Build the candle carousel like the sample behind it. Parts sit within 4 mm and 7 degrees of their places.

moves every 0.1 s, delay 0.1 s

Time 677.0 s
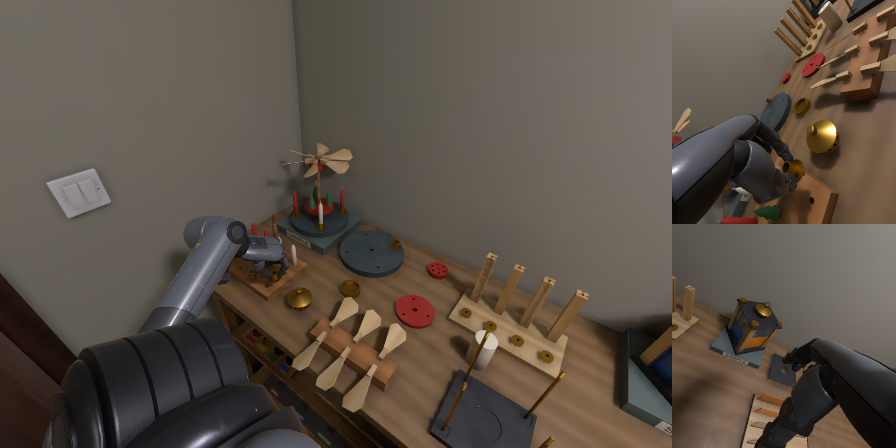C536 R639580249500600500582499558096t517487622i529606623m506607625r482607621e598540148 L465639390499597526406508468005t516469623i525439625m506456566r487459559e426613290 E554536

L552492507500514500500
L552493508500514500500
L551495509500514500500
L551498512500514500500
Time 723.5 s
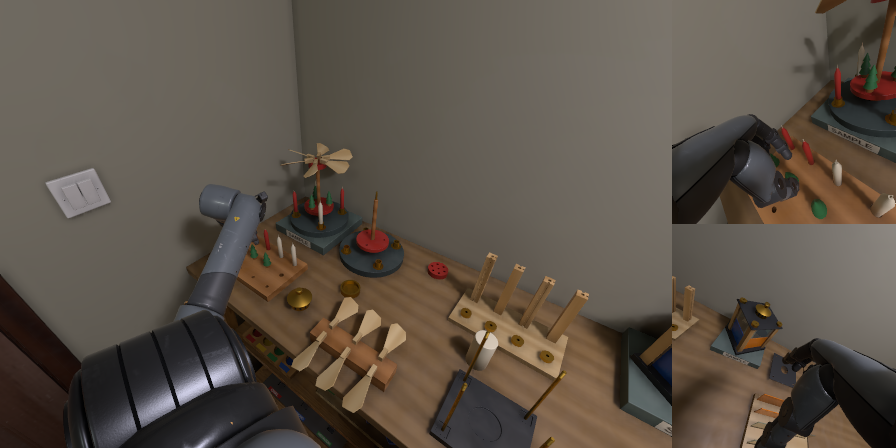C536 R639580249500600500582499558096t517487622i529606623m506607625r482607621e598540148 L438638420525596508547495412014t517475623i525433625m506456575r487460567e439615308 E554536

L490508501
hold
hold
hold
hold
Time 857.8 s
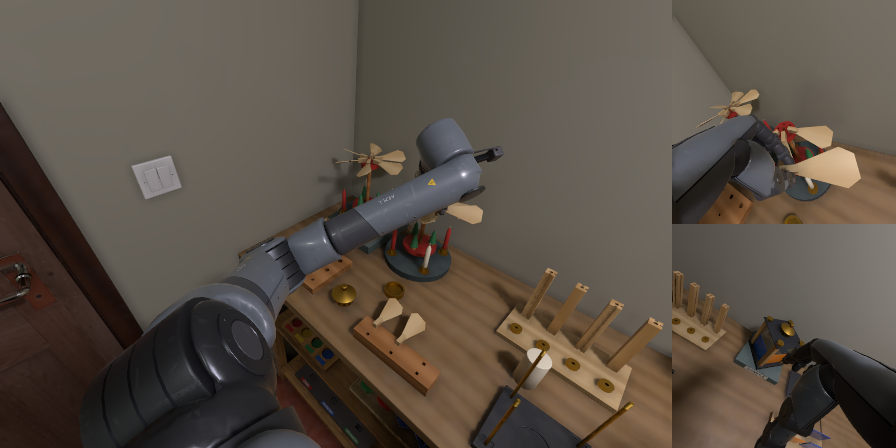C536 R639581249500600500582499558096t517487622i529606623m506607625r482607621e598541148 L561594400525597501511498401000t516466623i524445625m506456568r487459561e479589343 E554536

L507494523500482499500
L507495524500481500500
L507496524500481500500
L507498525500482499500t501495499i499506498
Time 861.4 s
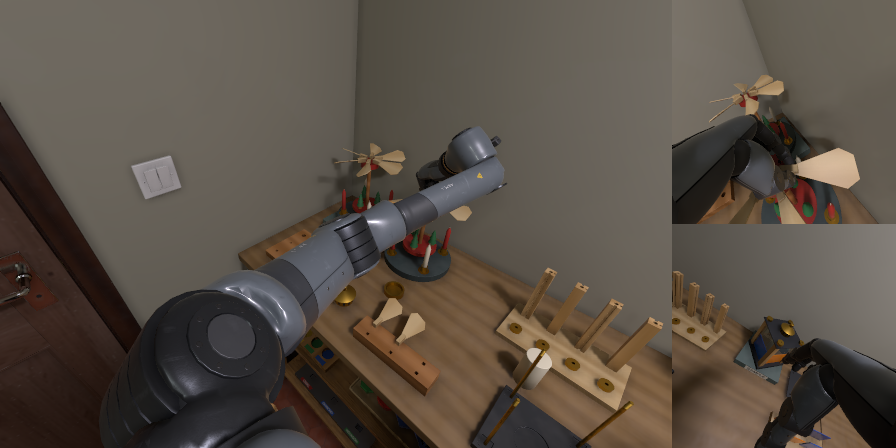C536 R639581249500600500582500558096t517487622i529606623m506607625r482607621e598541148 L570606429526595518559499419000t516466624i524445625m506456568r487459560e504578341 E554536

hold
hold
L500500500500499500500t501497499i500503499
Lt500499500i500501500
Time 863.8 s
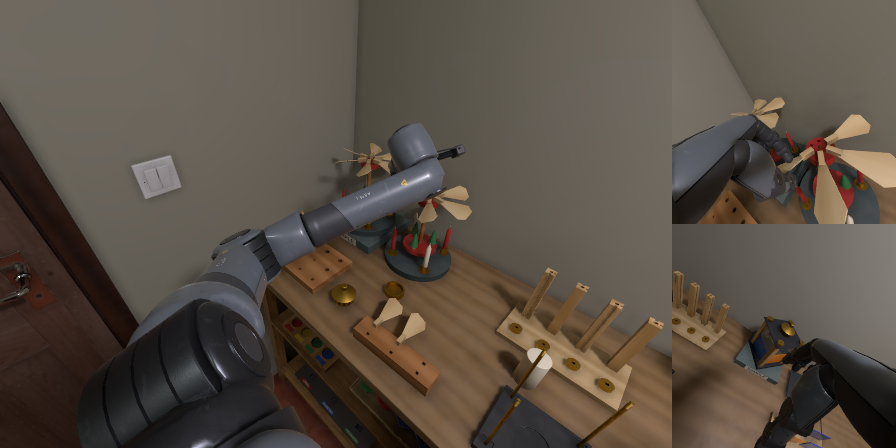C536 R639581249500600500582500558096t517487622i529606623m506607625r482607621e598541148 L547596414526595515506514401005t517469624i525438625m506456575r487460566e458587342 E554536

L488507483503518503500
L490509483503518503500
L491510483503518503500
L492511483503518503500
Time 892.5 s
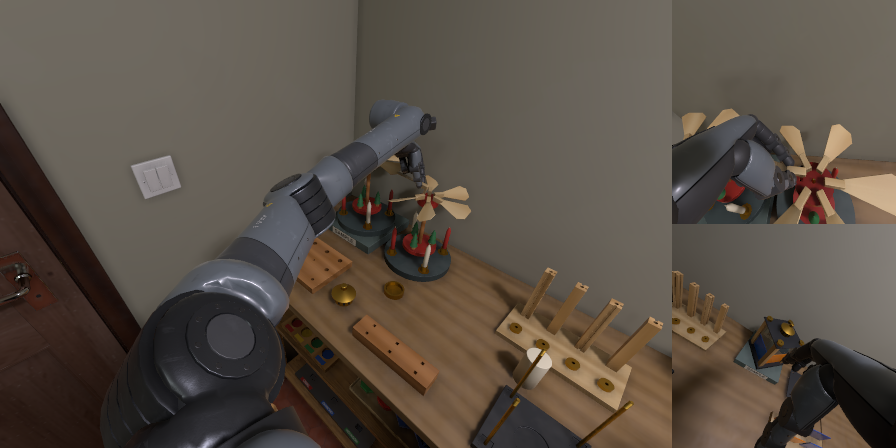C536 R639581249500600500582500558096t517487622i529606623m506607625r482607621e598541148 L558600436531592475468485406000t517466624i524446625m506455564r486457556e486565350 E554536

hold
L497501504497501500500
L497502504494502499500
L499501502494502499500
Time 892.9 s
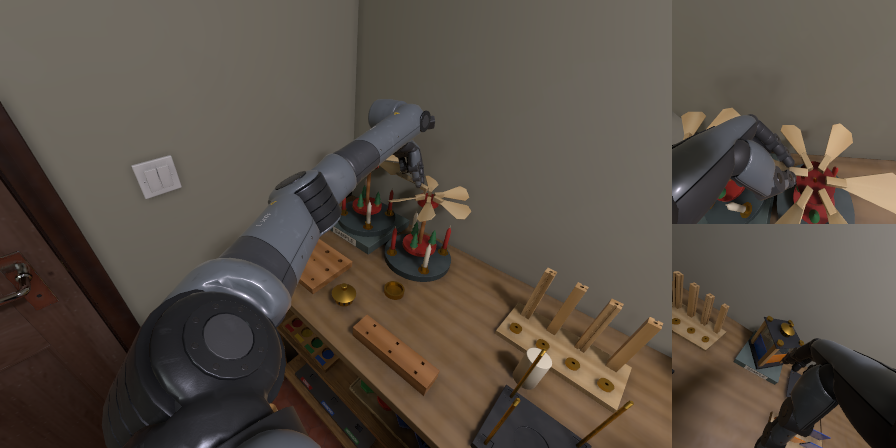C536 R639581249500600500582499558096t517487622i529606623m506607625r482607621e598541148 L557600437531590470467481407000t518460622i524449623m506455564r486457556e492562349 E554536

L501501500496502499500t500496499i500505498
Re499500500 L502499498498502500500t499503502i500498502m500501511r500503511e515483497
R500500498 L501500497499501500500t499500502i500500502
L499502499499500500500t500498501i500501501
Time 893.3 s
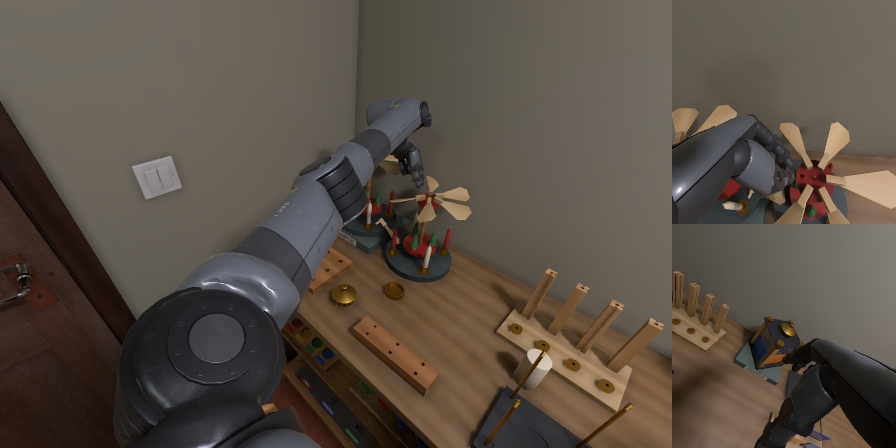C536 R639582249500600500582500558096t517487622i529606623m506607625r482607621e598542148 L557601436531589466465477409000t517462624i524447625m506457572r487460564e498557348 E554536

L498504501
L500504501t500495498i499506498r500500499
R501500501 L500503500t501491497i499510496m500500497r500500497
L500500500t501496498i500505498e493499502
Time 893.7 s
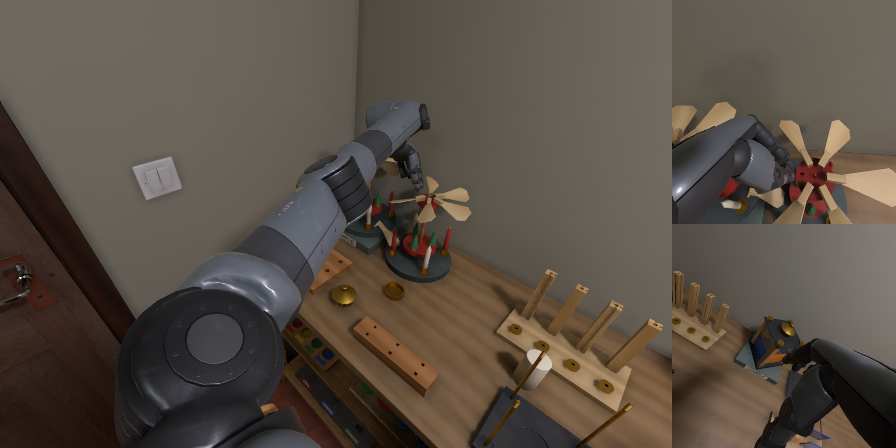C536 R639582249500600500582500558096t517487622i529606623m506607625r482607621e598542148 L557603436531588465465477409000t516460623i524450625m506456574r487460566e500556347 E554536

Lt501497499m500500497r500500497e492499503
Lm500500497r500500497
Lt501496499m500500497r500499498
R500500500 Lt501497499r500499498
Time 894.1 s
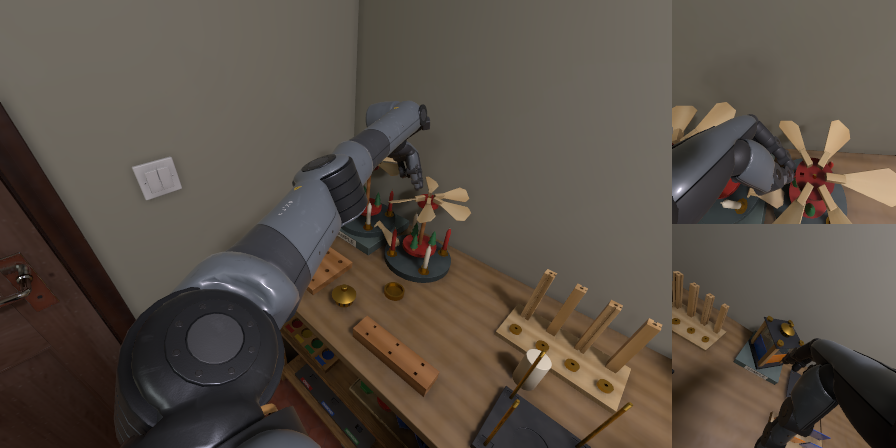C536 R639582249500600500582499558096t517487622i529606623m506607625r482607621e599542148 L557603436531588465465477409000t516460623i524450625m506456570r487460562e499556347 E554536

hold
hold
L501501497503502503500i500503499e480517504
L500499495508504506500e466527507
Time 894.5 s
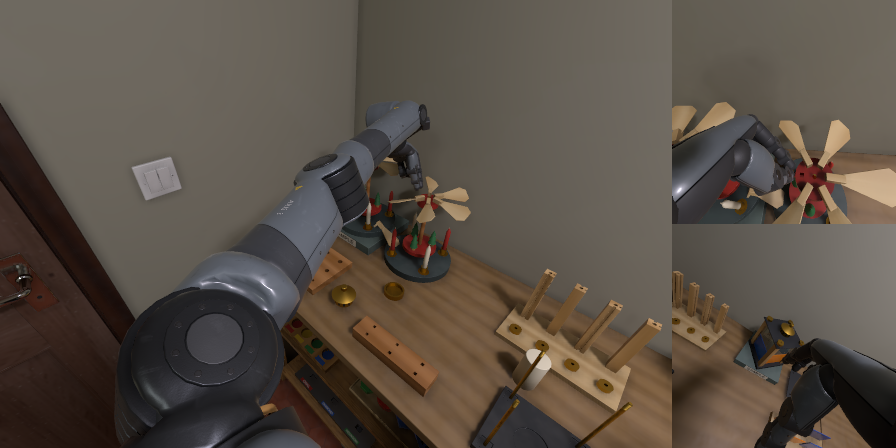C536 R639581249500600500582500558096t517487622i529606623m506607625r482607621e598542148 L557602436529590466464478409000t516460623i524450625m506456569r487459561e496558348 E554536

L496497496511504508500e468523504
L496498496513505509500
L495505494514506510500
L494508494514507511500
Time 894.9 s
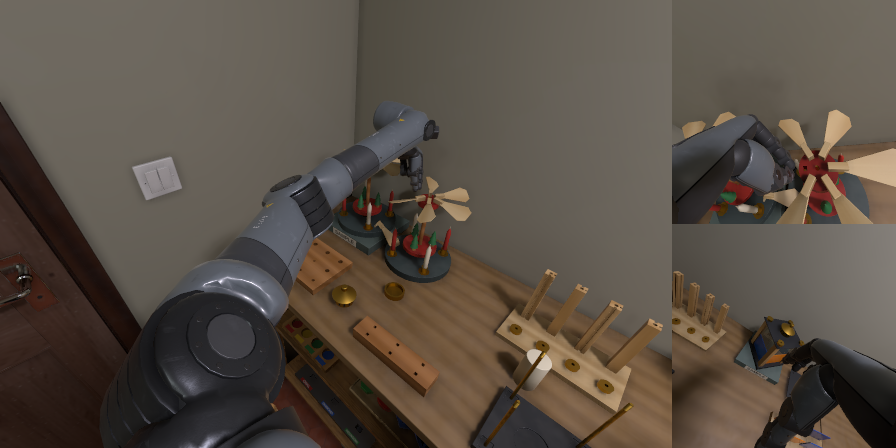C536 R639582249500600500582500558096t517487622i529606623m506607625r482607621e598542148 L555603435514598483459490409000t516460623i524449625m506456569r487459561e483567350 E554536

L492509495513506510500
L490509495512505509500
L490508494508502507500
L491506492503497503500
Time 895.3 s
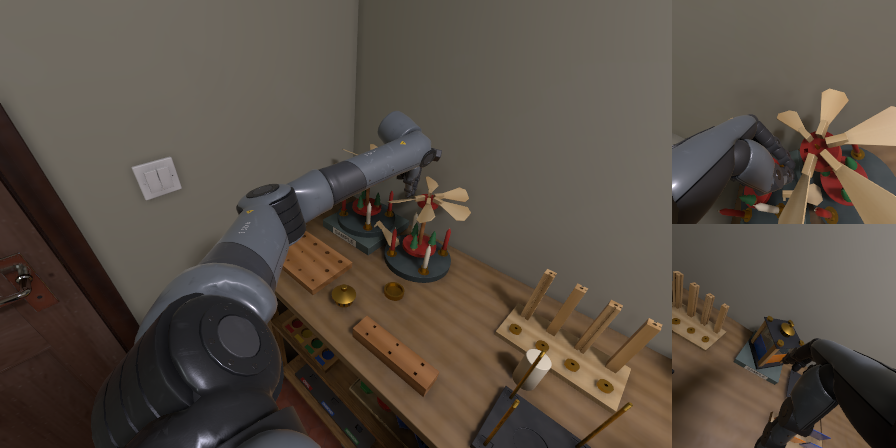C536 R639582249500600500582500558096t517487622i529606623m506607625r482607621e598542148 L551607433500600500454500411000t516460623i524449625m506456569r487459561e474570349 E554536

L494503490500493500500
L497501487499490500500
L499499486500488500500
L500499484500487500500
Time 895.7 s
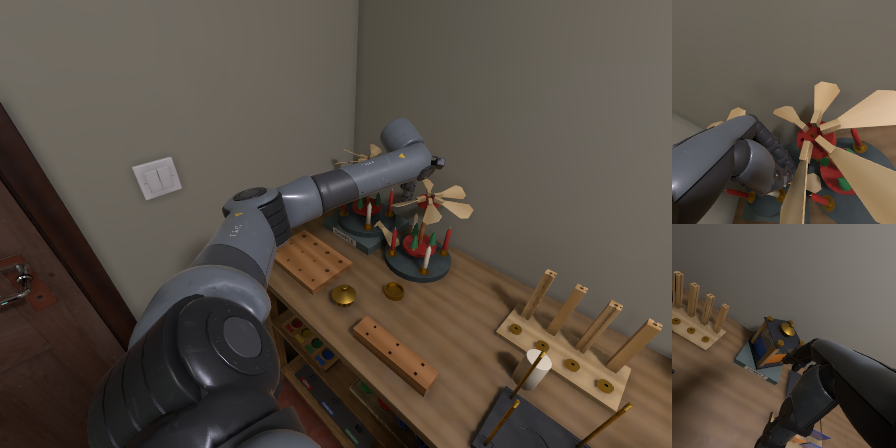C536 R639582249500600500582500558096t517487622i529606623m506607625r482607621e598542148 L549608428500600501467501406000t516460623i524449625m506456569r487459561e469571349 E554536

L502500483499487500500
L505500484499487500500
L507500485500487500500
L508499487500488500500
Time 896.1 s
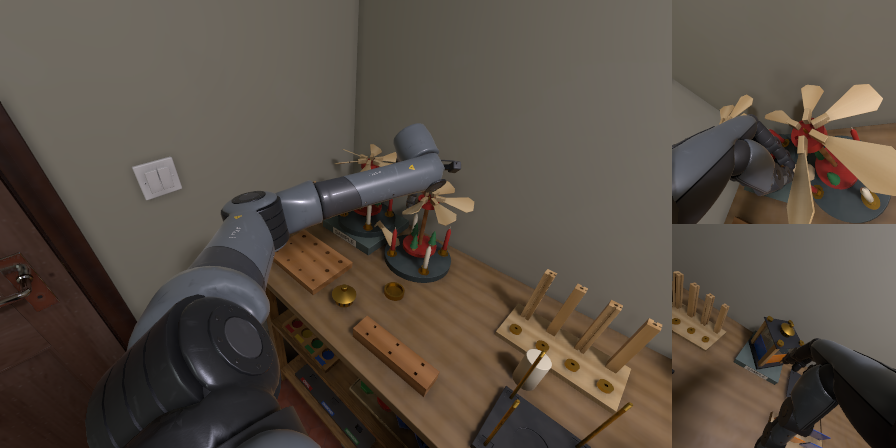C536 R639582249500600500582500558096t517487622i529606623m506607625r482607621e598542148 L551608421500600500487500401000t516460623i524449625m506456569r487459561e470572349 E554536

L507499489500490500500i500503499
L507500491500492501500
L507500493500493501500
L506500495499495500500
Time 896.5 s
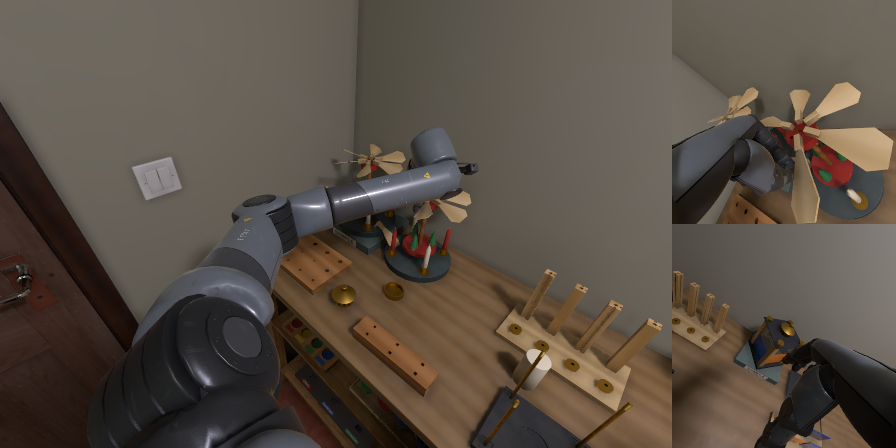C536 R639582249500600500582500558096t517487622i529606623m506607625r482607621e598542148 L554607417500600501500501400000t516460623i524449625m506456569r487459561e474574349 E554536

L504500497499497500500
hold
L499500500500501500500
L497500500500503500500t501494498i499507497
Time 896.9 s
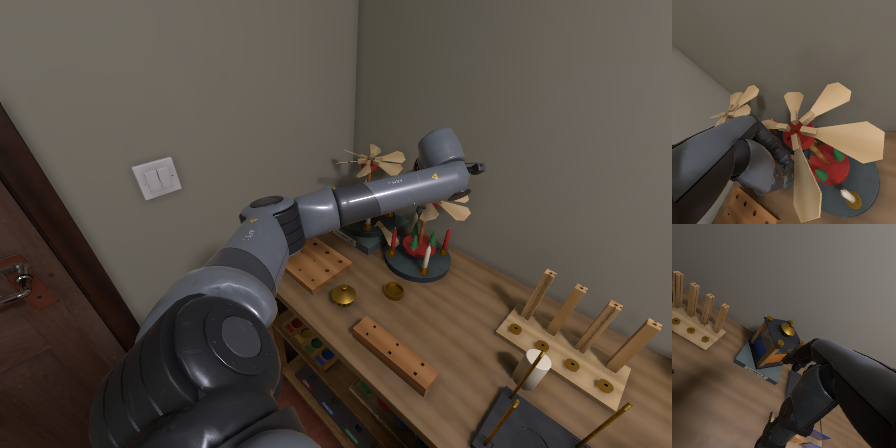C536 R639582249500600500582500558096t517487622i529606623m506607625r482607621e598542148 L555607416500600500502500400000t516460623i524449625m506456569r487459561e475574349 E554536

L493500501500506500500t501492497i499509496m500500498r500499498
L489500503500509500500m500500497r500499497
L487501505501511500500m500500497e479494500
L487503507503512502500t502492498m500500497r500499498e481493500
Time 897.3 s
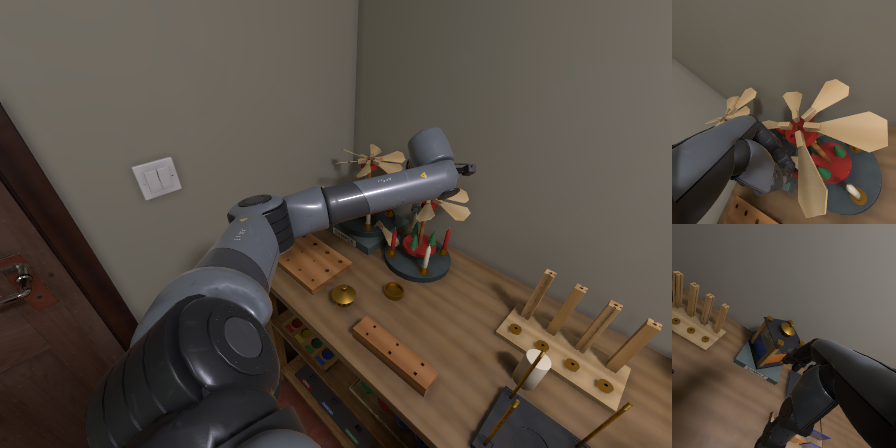C536 R639582249500600500582500558096t517487622i529606623m506607625r482607621e598542148 L551608417500600500490500400000t515459623i524451624m506456566r487458558e469573349 E554536

L489503507503512502500i499508497m500499498r500499498
L490504507502512501500m500499498
L493504506502511501500t502498499i500503499m500499499
L496504504502508501500m500500502r500501502
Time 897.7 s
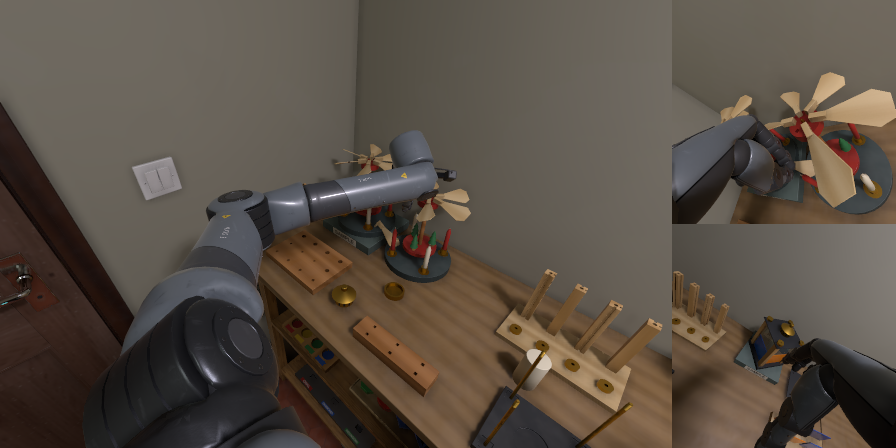C536 R639582249500600500582500558096t517487622i529606623m506607625r482607621e598542148 L547609420498600504474503403000t515459623i524450624m506455564r486457557e463571348 E554536

L498503502501505501500i500502499m500501503r500501503
Lt501497499m500501504r500501503
Lr500501502
Lr500501502
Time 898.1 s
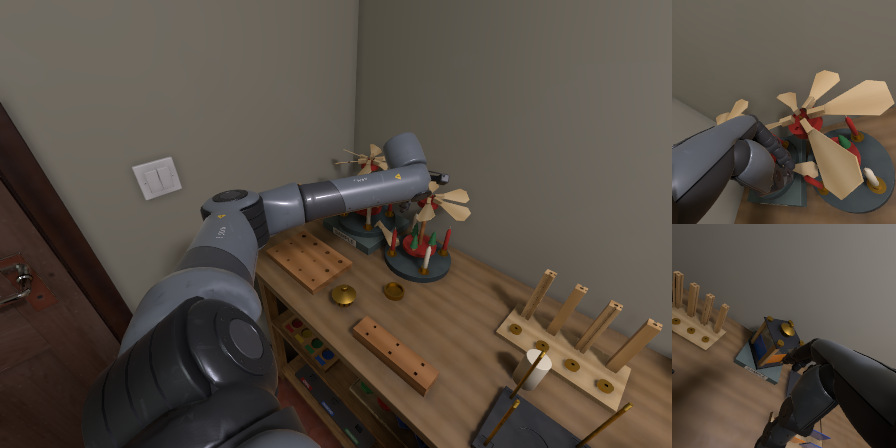C536 R639582249500600500582500558096t517487622i529606623m506607625r482607621e598542148 L546610421497600506468504405000t516460623i524450624m506456568r487459560e461571348 E554536

Lm500500501
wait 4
Re500505501 L499503501502501501500t501498499e499505500
L498507503503502501500t500502500i500497501m500500502r500500502
L497511506504503502500t500510500i501488501m500500505r500501504
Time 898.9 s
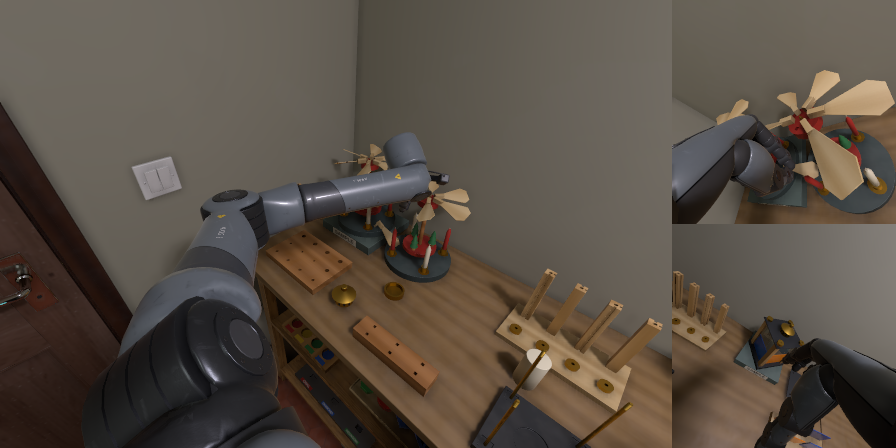C536 R639580249500600500582500558096t517487622i529606623m506607625r482607621e598542148 L546610422496600508467506406000t516460623i524450624m506456568r487459561e461571348 E554536

L495513508506504503500t501514501i502484501m500500506r500501505
L493519509508506504500
L492522511509507505500i501492500r500500502
L492523512509507505500t500502500
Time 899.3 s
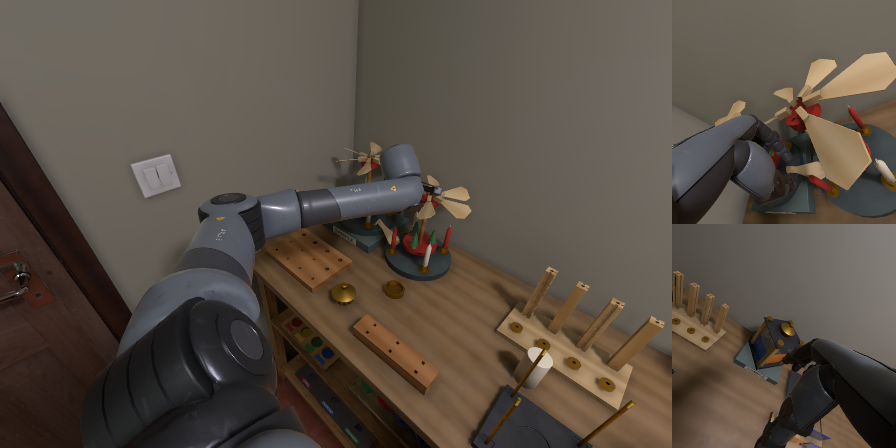C536 R639580249500600500582500558096t517487622i529606623m506607625r482607621e598541148 L543616426492598518460513409011t516473623i525435626m506456574r487460566e459573347 E554536

L493522513509507504500
L494523514509506504500i500501499
L497523514509506504500
L499523515509506504500
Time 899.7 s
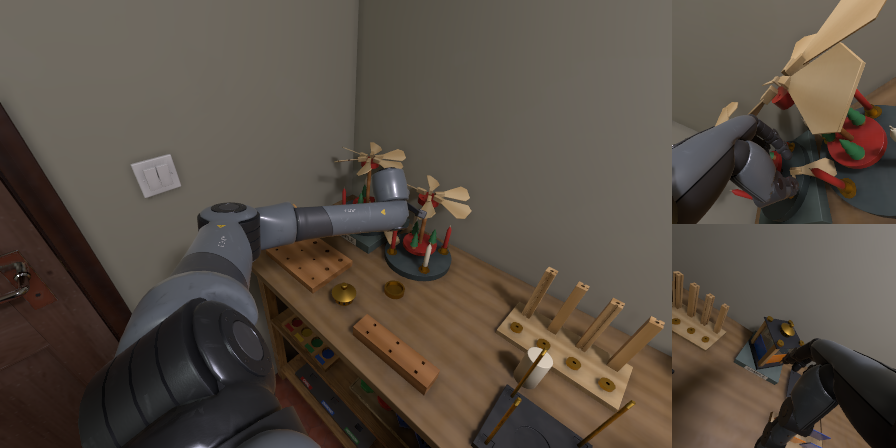C536 R639580249500600500582500558096t517487622i529606623m506607625r482607621e598541148 L540626432487594532450521416013t516474623i525434625m506456575r487460566e459578346 E554536

L501521517508506504500
L501519519507504504500
L500517520505502504500
L499512520501500504500
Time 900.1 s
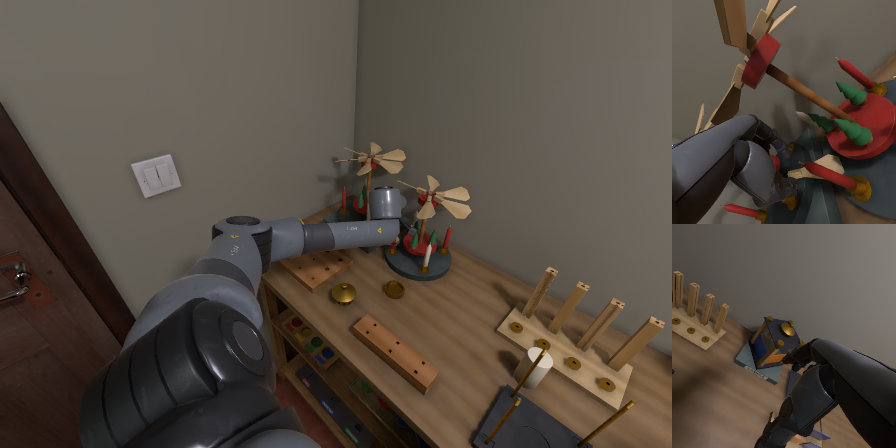C536 R639580249500600500582500558096t517487622i529606623m506607625r482607621e598541148 L540635440484589543442526423013t516474623i525434624m506456575r487460566e466583345 E554536

L497508519499498504500t500499500
L496505516498497503500
L496503513497497502500
L497501510498497502500
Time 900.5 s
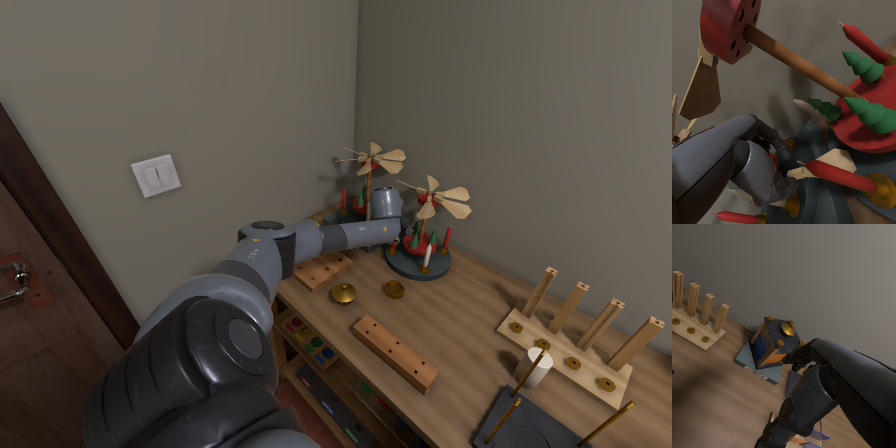C536 R639580249500600500582500558096t517487622i529606623m506607625r482607621e598541148 L538639448478589540443522421012t517473623i525434624m506456575r487460566e475584345 E554536

L498501507499498501500
hold
hold
hold
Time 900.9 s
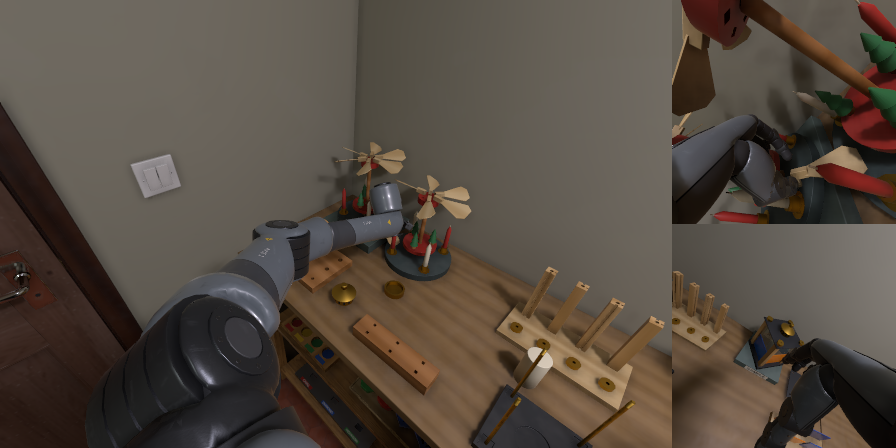C536 R639580249500600500582500558096t517487622i529606623m506607625r482607621e598541148 L538639450476589538445520419012t517473623i525434624m506456575r487460566e478583345 E554536

hold
L499502502498500502500
L499505504497500504500
L500507503497499504500
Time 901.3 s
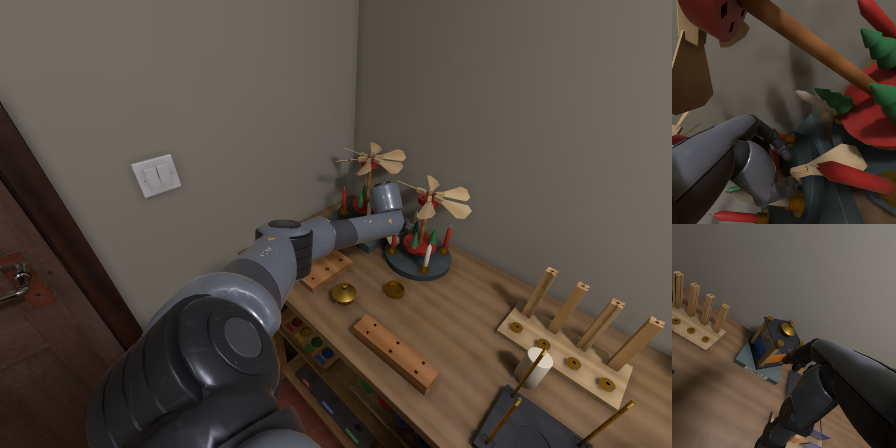C536 R639580249500600500582499558096t517487622i529606623m506607625r482607621e598541148 L537640451473589536444516419012t517473623i525434624m506456575r487460566e481583345 E554536

L501508502497499504500
L500507502498500503500
L500506501
L499505500499500500500
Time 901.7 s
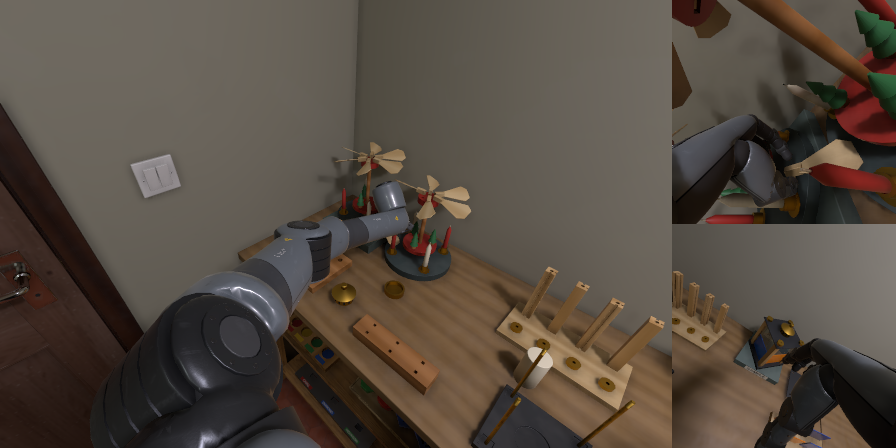C536 R639580249500600500582500558096t517487622i529606623m506607625r482607621e598541148 L537643452470589533444511418012t517473623i525434624m506456575r487460566e488583344 E554536

L500503500
hold
L500501500
hold
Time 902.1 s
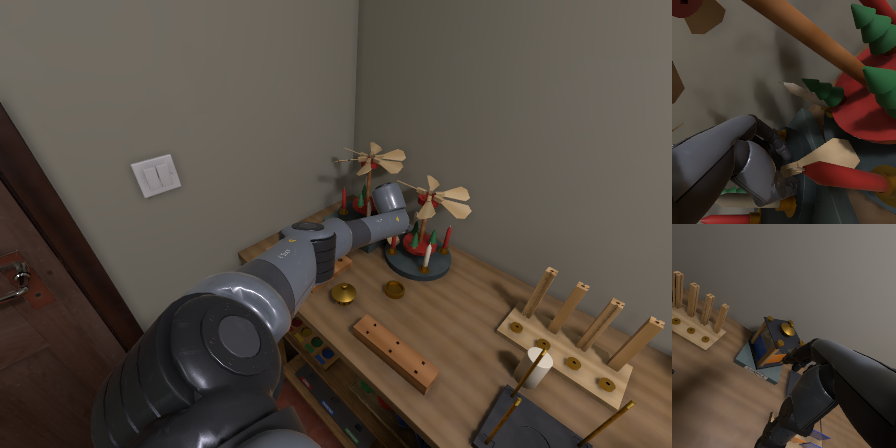C536 R639580249500600500582500558096t517487622i529606623m506607625r482607621e598541148 L537644452470590532444511418012t517473623i525434624m506456575r487460566e489584344 E554536

hold
Lt500498500i500501500
Lt500496500i499503500
Lt500496500
Lt500496500i500503500
Lt500496500i500503500
Lt500496500i500503500
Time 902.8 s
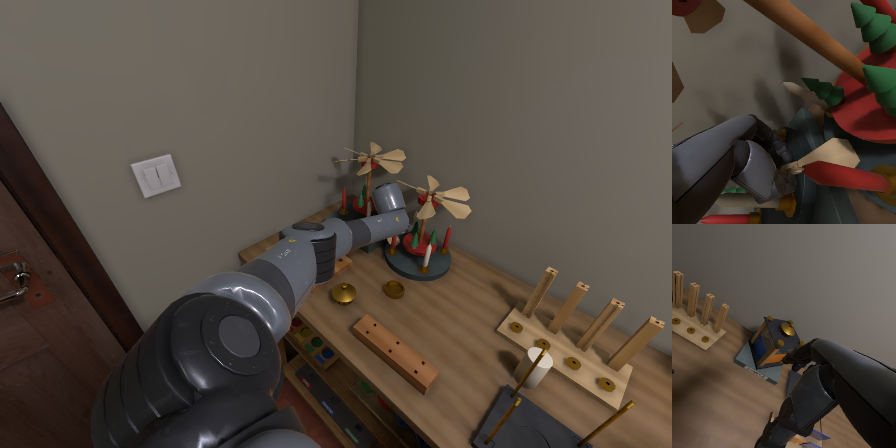C536 R639580249500600500582500558096t517487622i529606623m506607625r482607621e598541148 L537644452470590532444511418005t517469623i525438624m506456575r487460566e489584344 E554536

Lt500496500i500503500
Lt500496500i500504500
Lt500498500
Lt501497499i500503499
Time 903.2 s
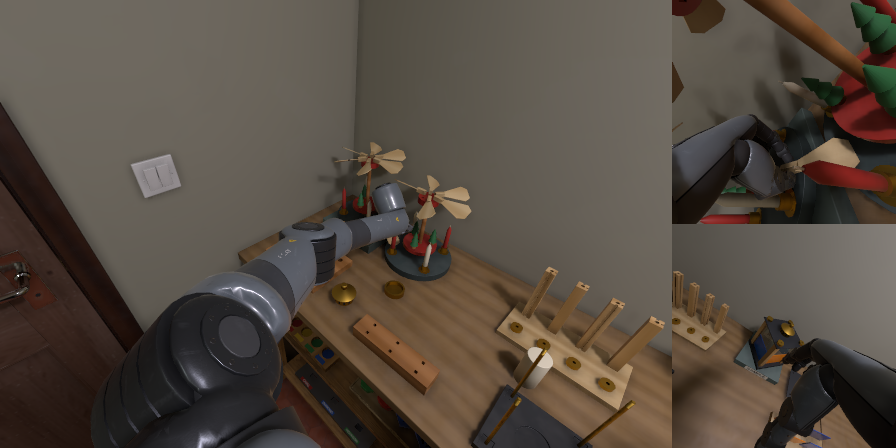C536 R639580249500600500582500558096t517487622i529606623m506607625r482607621e598541148 L537644452470590532444511418000t516465624i525441625m506456575r487460566e489584344 E554536

Lt501493498i499506498m500500497r500500498
Lt501489496i499509496r500500497
Lm500500497
L500498499t502490497i499510497m500500497r500500497
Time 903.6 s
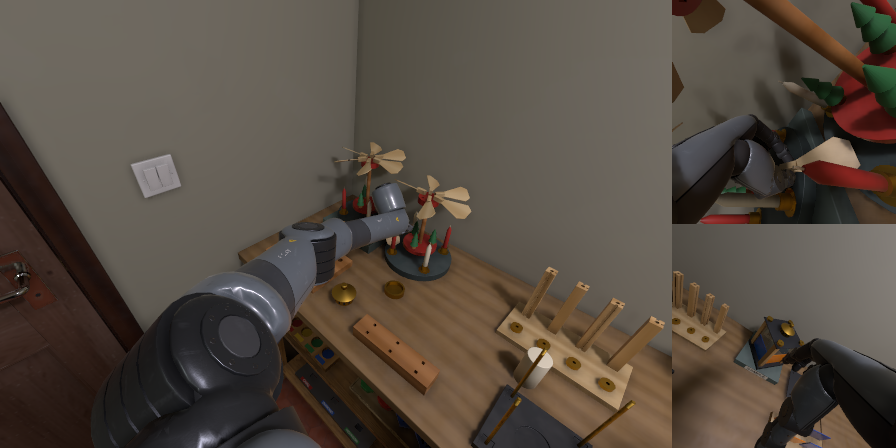C536 R639580249500600500582500558096t517487622i529606623m506607625r482607621e598541148 L537644452470590532444511418000t516463623i524443624m506456572r487460564e489584344 E554536

L500496499501500500500i499509497m500500497r500500497
L500495499502500499500m500500497
L499493499m500500497r500500497
L500492498501500498500
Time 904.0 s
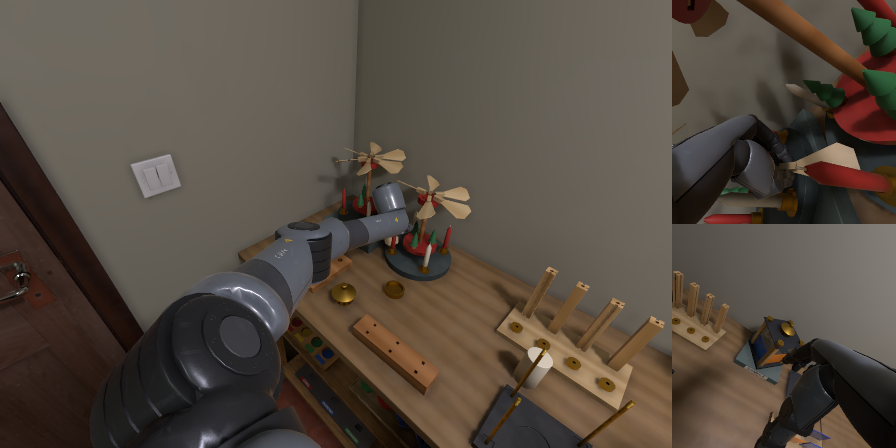C536 R639580249500600500582500558096t517487622i529606623m506607625r482607621e598541148 L537643451470589534444513418000t515463623i524443624m506456569r487460561e485583345 E554536

L500493498502500498500m500500497r500499497
L500496499
Lm500500497r500499498
hold
